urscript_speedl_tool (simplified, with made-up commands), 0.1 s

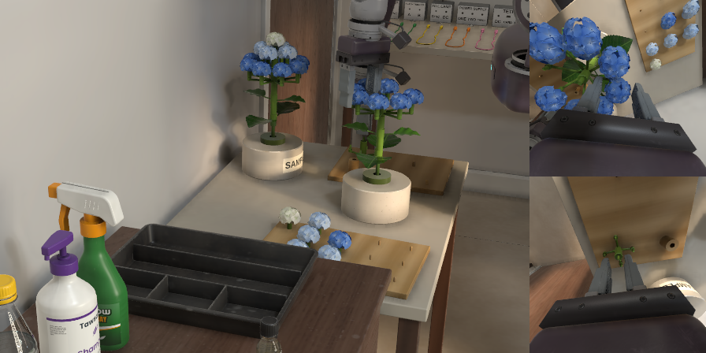R 249 640 1940, 1 100 0, -30 0 -95, 26. L 193 476 1619, -4 100 -3, -83 -5 -55, 54. Base. Camera 1446, 1 37 93, 100 -2 0

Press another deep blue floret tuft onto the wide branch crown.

right: speedl(in_tool([0.000, 0.000, 0.000, 0.00, 0.00, 0.00]), a=5)
right: rq_move(185)
left: speedl(in_tool([0.000, 0.000, 0.000, 0.00, 0.00, 0.00]), a=5)
left: rq_move(110)
set_base([0.000, 0.000, 0.00])
